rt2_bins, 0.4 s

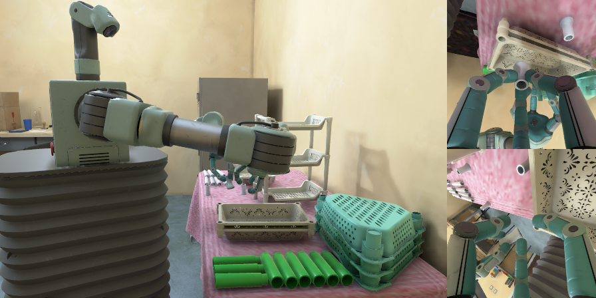R 508 -56 153, 0 63 -77, -86 -40 -33, 36, tips 0 -26 147, 22 13 147, -23 13 146. L 472 26 160, -3 -61 -79, 85 40 -34, 14, tips 0 14 147, 12 -7 146, -15 -9 147. Base. Camera -30 -961 459, 43 88 -17, 90 -44 1

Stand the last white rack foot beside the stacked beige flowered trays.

0 184 78 112 62 126 135 191 128 128 128 128 128 128 128 128 128 102 138 108 204 116 78 255 128 126 126 125 130 126 130 130 126 128 128 128
